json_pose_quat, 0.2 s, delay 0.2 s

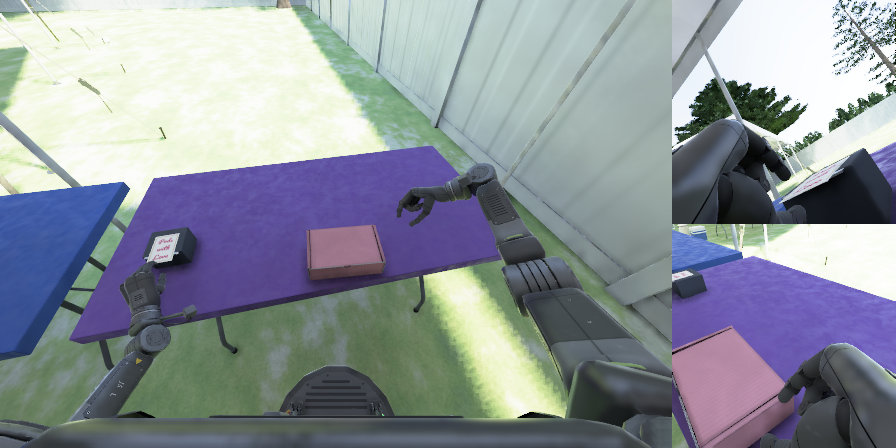R 546 -219 938, -40 48 -78, 74 67 3, 19, tips 15 22 124, 15 70 125, 6 43 74, -10 41 66, -21 39 60. L 410 540 848, 78 36 -50, -42 -28 -86, 14, tips 15 -26 124, 16 -68 125, 6 -43 74, -10 -40 66, -21 -39 59. Base. Head 0 49. Camera 71 1 1453, 66 0 -75, 0 -100 0
{"right": {"position": [0.546, -0.219, 0.938], "rotation": [0.295, -0.380, -0.864, -0.148], "gripper": 0.019, "thumb": [0.015, 0.022, 0.124], "index": [0.015, 0.070, 0.125], "middle": [0.006, 0.043, 0.074], "ring": [-0.010, 0.041, 0.066], "little": [-0.021, 0.039, 0.060]}, "left": {"position": [0.410, 0.540, 0.848], "rotation": [0.409, -0.749, 0.438, -0.285], "gripper": 0.014, "thumb": [0.015, -0.026, 0.124], "index": [0.016, -0.068, 0.125], "middle": [0.006, -0.043, 0.074], "ring": [-0.010, -0.040, 0.066], "little": [-0.021, -0.039, 0.059]}, "base": [0.000, 0.000, 0.000], "head": [0.001, 0.849]}

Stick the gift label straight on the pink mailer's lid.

{"right": {"gripper": 0.018, "thumb": [0.015, 0.024, 0.124], "index": [0.015, 0.070, 0.126], "middle": [0.006, 0.043, 0.075], "ring": [-0.009, 0.040, 0.066]}, "left": {"position": [0.410, 0.540, 0.849], "gripper": 0.015, "thumb": [0.015, -0.025, 0.124], "index": [0.015, -0.069, 0.125], "ring": [-0.010, -0.041, 0.066], "little": [-0.021, -0.038, 0.059]}}
